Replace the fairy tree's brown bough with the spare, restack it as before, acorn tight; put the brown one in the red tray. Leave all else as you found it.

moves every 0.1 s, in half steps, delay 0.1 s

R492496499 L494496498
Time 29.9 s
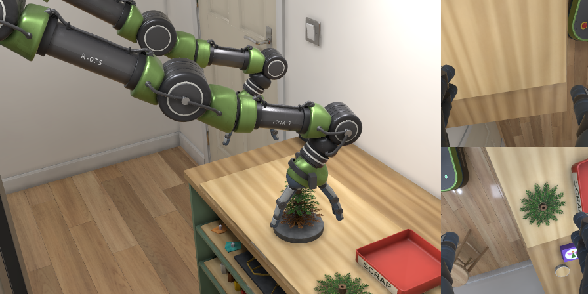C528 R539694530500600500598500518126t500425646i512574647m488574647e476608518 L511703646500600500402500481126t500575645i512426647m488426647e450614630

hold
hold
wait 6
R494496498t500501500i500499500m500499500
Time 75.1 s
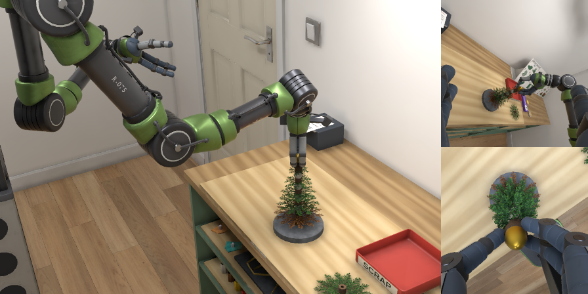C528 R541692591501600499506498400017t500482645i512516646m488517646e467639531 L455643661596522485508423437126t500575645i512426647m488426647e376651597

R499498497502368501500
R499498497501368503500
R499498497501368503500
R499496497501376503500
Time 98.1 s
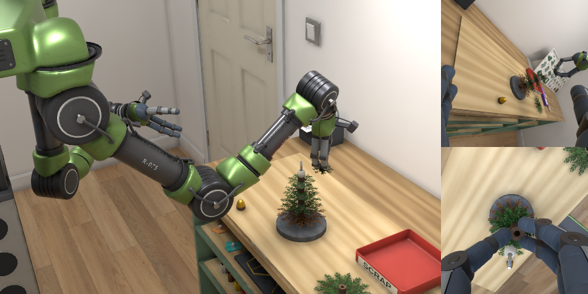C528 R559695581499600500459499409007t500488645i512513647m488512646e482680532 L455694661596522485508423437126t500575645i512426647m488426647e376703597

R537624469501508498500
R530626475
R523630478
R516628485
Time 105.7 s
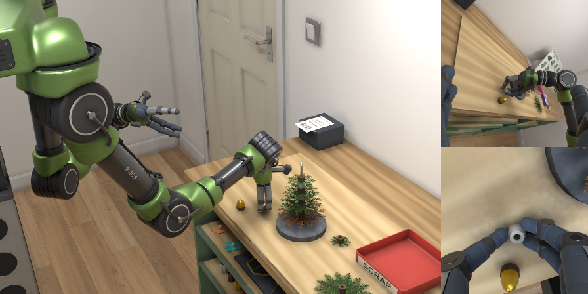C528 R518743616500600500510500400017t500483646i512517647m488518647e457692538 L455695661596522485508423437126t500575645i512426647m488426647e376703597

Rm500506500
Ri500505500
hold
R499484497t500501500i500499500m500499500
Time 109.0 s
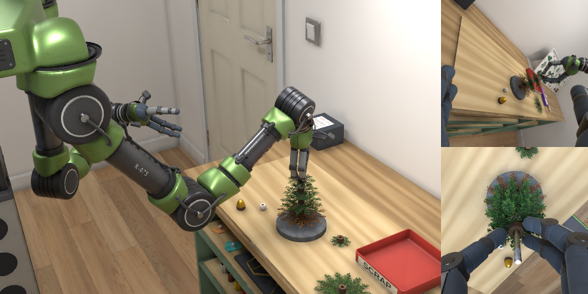C528 R543704593500600499465499406014t500485646i512517646m488515647e471686535 L455694661596522485508423437126t500575645i512426647m488426647e376703597

R498500499t500505500i500496500m500495500
Rt500501500i500496500m500494500
Ri500496500m500499499
Ri500495500m500500499
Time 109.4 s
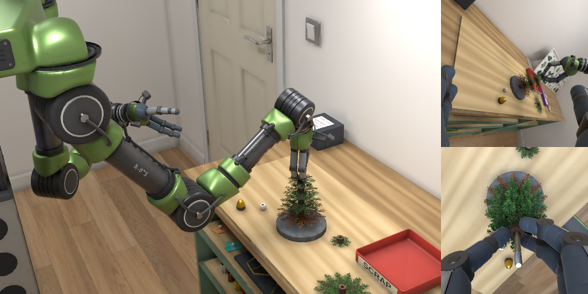C528 R543704593500600499465499406009t500486646i512513646m488512647e471686535 L455694661596522485508423437126t500575645i512426647m488426647e376703597

Rt500502499i500501500m500498499
Rt500505498i500499499m500495499
Rt500507497i500497498m500493498
hold
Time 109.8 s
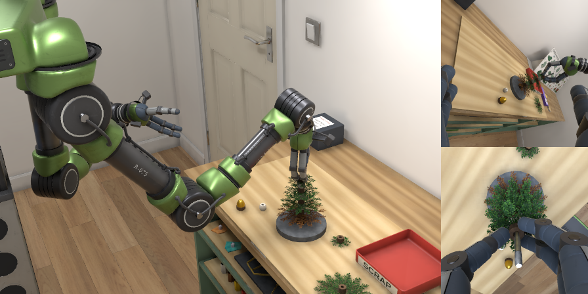C528 R543704593500600499465499406008t500487646i512513646m488512647e471686535 L455695661596522485508423437126t500575645i512426647m488426647e376703597

Rt500506498
R499496497
R498472499
R498444499
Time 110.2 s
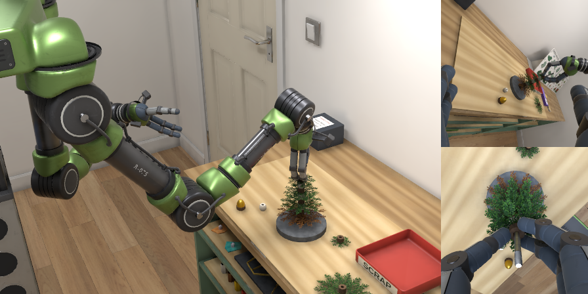C528 R543704593500600499465499406007t500487645i512512646m488512647e471686536 L455695661596522485508423437126t500575645i512426647m488426647e376703597

R498418499
R498410499
R496418505
R493436512
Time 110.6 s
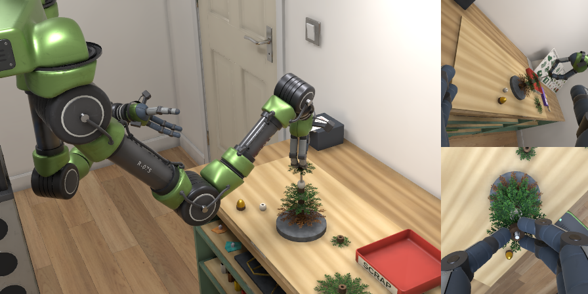C528 R543691593500600499465500406007t500487645i512512646m488512647e476682539 L455694661596522485508423437126t500575645i512426647m488426647e376703597

R485460531
R475484551
R466510577
R457530595
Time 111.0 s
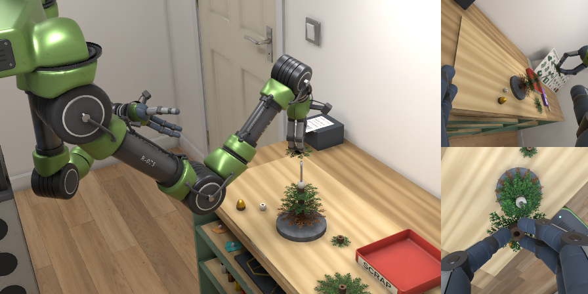C528 R540685600500600499465499406007t500487645i512512646m488512647e476679544 L455694661596522485508423437126t500575645i512426647m488426647e376703597

R456550599
R456566597
R458576591
R459578589
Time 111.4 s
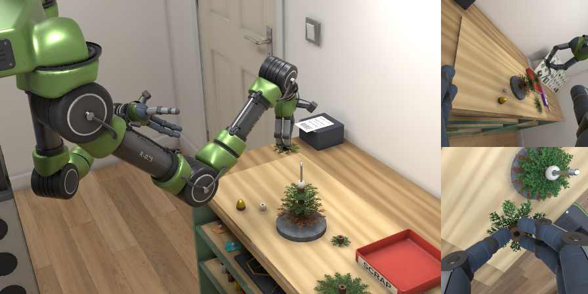C528 R533694618500600499465499406007t500487645i512512646m488512647e471679551 L455695661596522485508423437126t500575645i512426647m488426647e376703597

R459578589
R459578589
R459580589503498499500
R462582588
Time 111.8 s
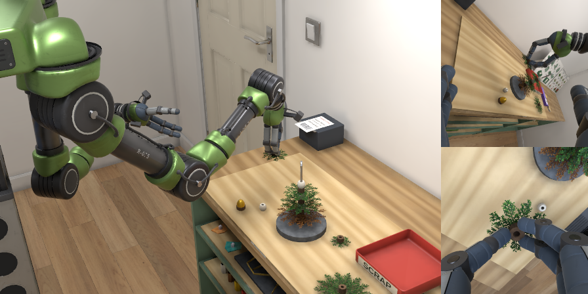C528 R526710636500600499466499406007t500487645i512512646m488512647e466678556 L455695661596522485508423437126t500575645i512426647m488426647e376703597

R465588579
R470598566
R480604544
R487604525
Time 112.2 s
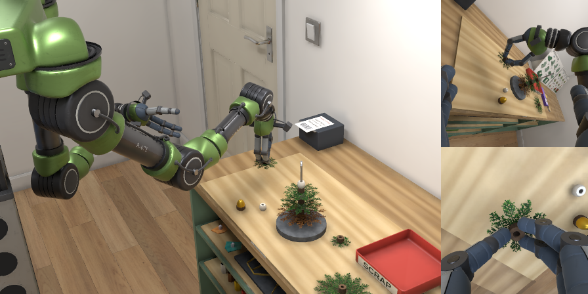C528 R521725648500600499466499406007t500487645i512512646m488512647e464674562 L455695661596522485508423437126t500575645i512426647m488426647e376703597

R495586509
R497566501t500504499m500496499
R499538497t500501500i500499500m500499500
R499516497t500499500i500501500m500501500
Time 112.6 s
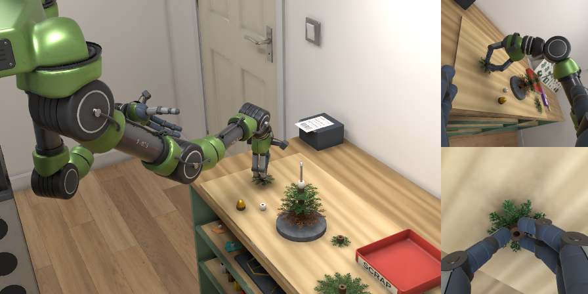C528 R520740651500600499466499406008t500487645i512512646m488512647e465673564 L455695661596522485508423437126t500575645i512426647m488426647e376703597

Rt500498500i500502500m500502500
Rt500497500i500504500m500503500
Rt500496500i500505500m500504500
Rt500492499i500508500m500508499
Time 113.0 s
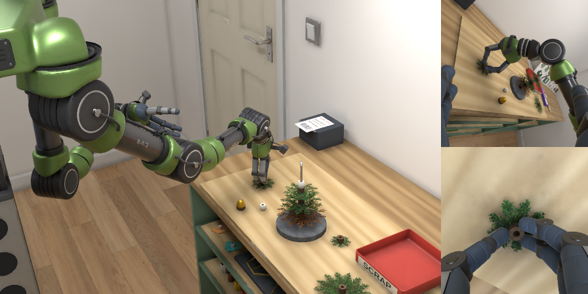C528 R520742651500600500466500406013t500485646i512515646m488514647e465673564 L455695661596522485508423437126t500575645i512426647m488426647e376703597

Rt500494500i500506501m500507500
Ri500504500m500505500
R499494497t500497500i500503500m500503500
R499472497m500502500
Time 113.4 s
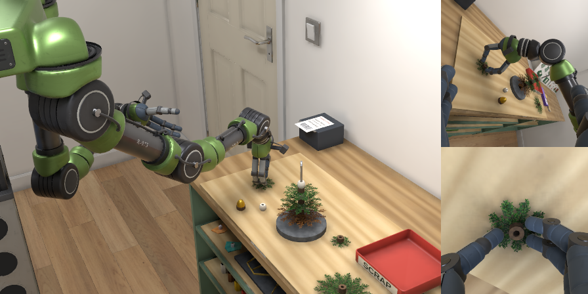C528 R520742651500600500466500406026t500478646i512521647m488521647e465673564 L455695661596522485508423437126t500575645i512426647m488426647e376703597

R499442497
R502410490
R506390479498502499500
R516384457
